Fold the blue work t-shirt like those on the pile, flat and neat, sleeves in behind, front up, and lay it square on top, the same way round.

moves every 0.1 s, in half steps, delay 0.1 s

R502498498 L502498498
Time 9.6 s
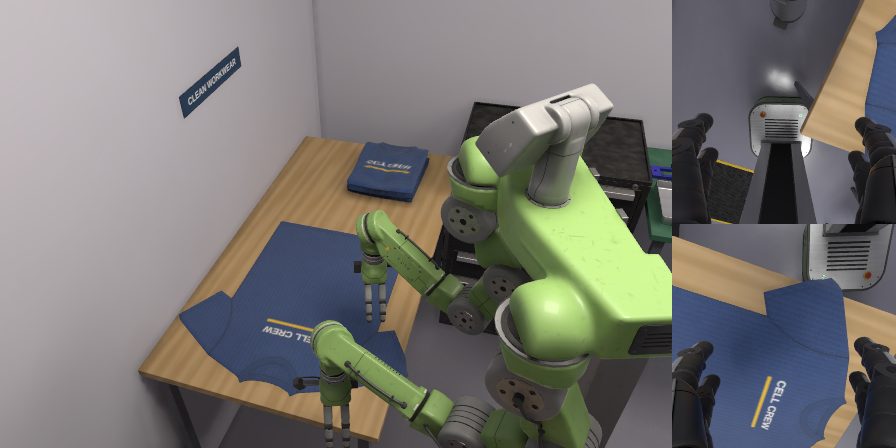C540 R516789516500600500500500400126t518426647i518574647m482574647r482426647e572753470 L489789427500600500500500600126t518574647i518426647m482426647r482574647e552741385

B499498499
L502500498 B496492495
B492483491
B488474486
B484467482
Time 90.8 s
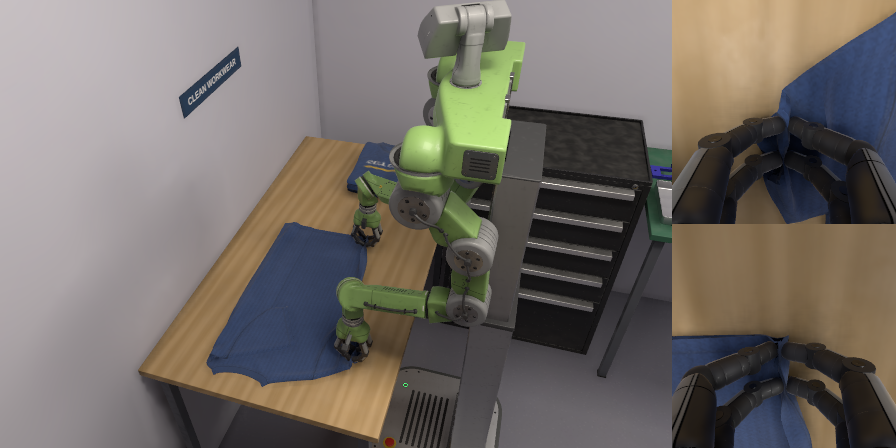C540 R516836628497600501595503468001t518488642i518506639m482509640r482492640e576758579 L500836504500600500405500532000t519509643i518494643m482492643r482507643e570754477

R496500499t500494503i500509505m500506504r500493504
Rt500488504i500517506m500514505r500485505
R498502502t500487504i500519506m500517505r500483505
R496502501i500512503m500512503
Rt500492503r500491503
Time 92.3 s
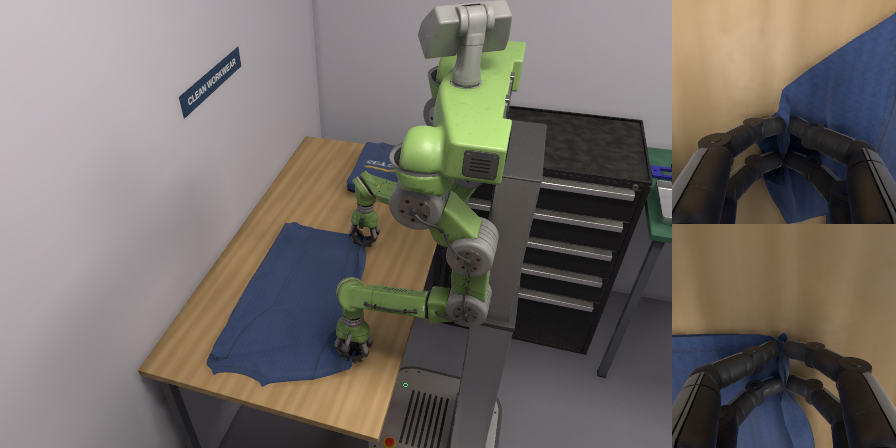C540 R514836628497600502594504467000t518490643i518506642m482507643r482492643e575758580 L500836504500600500405500532000t519509643i518494643m482492643r482507643e570754477

Rt500519490i500475485m500473483r500527484
R498506500t500526484i500466476m500464474r500536474
R498506500t500527483i500465475m500463473
R498506500r500536473
R498506500
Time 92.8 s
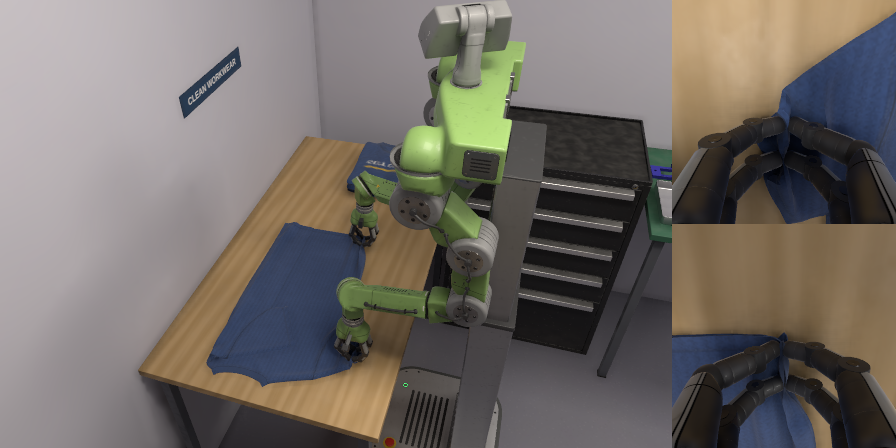C540 R514836629497600502594504467000t518491643i518506642m482507643r482493643e574758580 L500836504500600500405500532000t519509643i518494643m482492643r482507643e570754477

R496506501m500463473
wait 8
R500504498
hold
hold
hold
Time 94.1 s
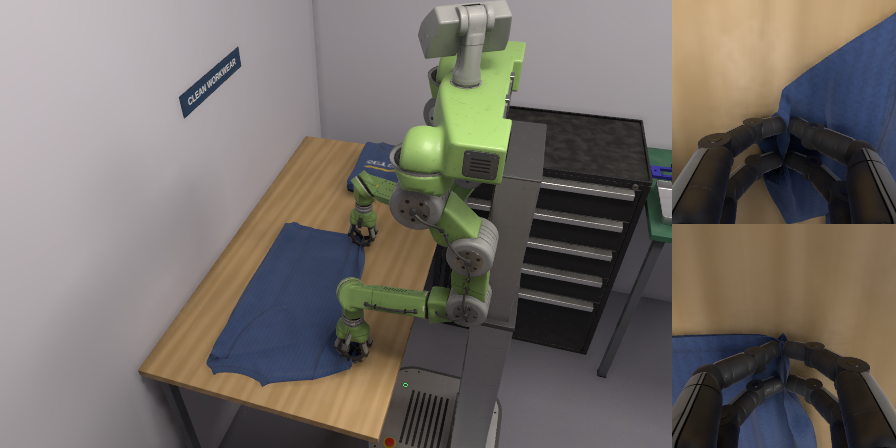C540 R513836629497600502595504468000t518491643i518506642m482507643r482493643e574759581 L500836504500600500405500532000t519509643i518494643m482492643r482507643e570754477

hold
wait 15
Ri500465474
hold
hold
Rr500536474
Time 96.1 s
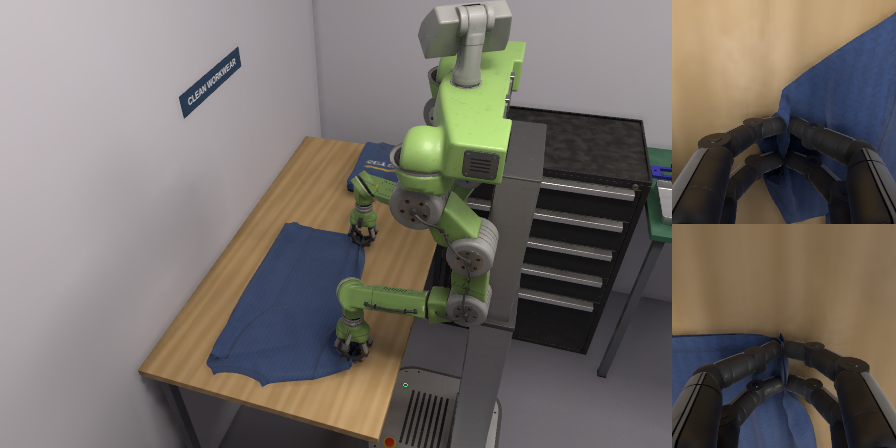C540 R513836629497600502595504468000t518491643i518506642m482507643r482493643e574759581 L500836504500600500405500532000t519509643i518494643m482492643r482507643e570754477

hold
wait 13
L500498500
R500502498 L500492500
R500498500498500498500 L498486500500500498500
R500494500497500495500 L496478501
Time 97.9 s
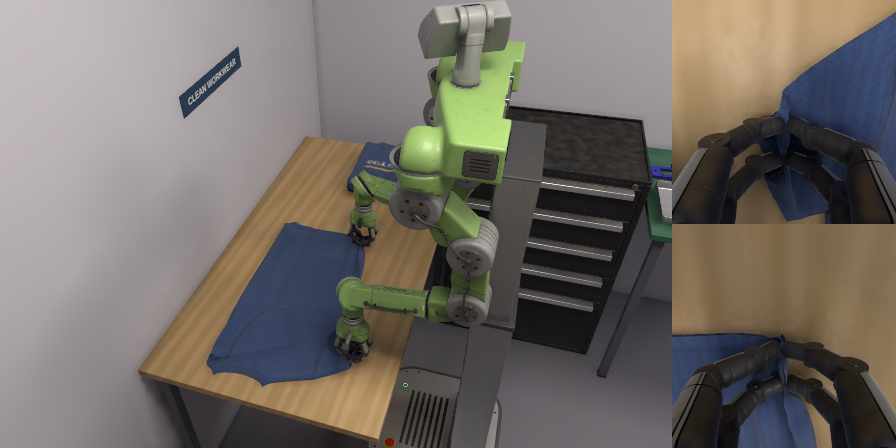C540 R513836629497600501595503468000t518491643i518505642m482508643r482493643e574759581 L500834504500600500405500532000t519509643i518494643m482492643r482507643e570754478

R498490502m500462472 L495472503498500498500
R498488502499500496500t501527483r500537473 L493468503
R498488502497500495500 L489466504498500498500
R496486501497502495500 L483462505499500496500
R493486503499502494500 L479462506
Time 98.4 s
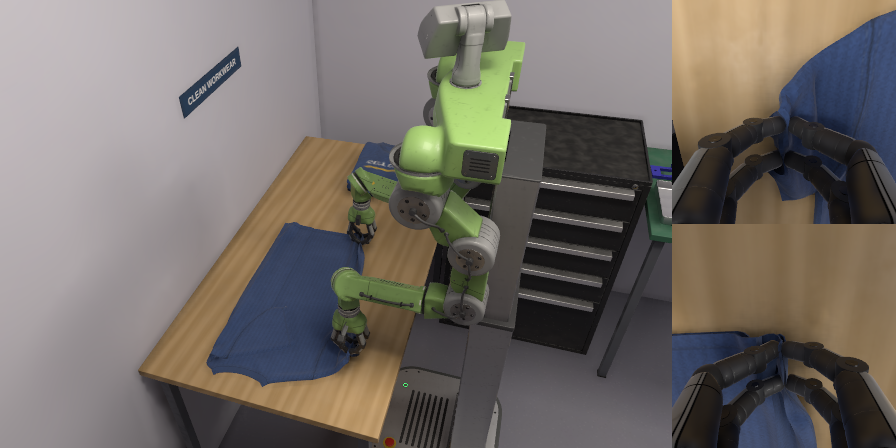C540 R512833629501600499594498467000t518491644i518505642m482507643r482493643e571758583 L498825505502600499405502532000t519509643i518494643m482492643r482507643e567753478

R489486502499500494500 L476464508
R489486504497498493500 L472466509500500498500
R489488504497500493500 L468466511499500496500
R489488504499500496500 L466468510
R487488504499500496500 L463470512
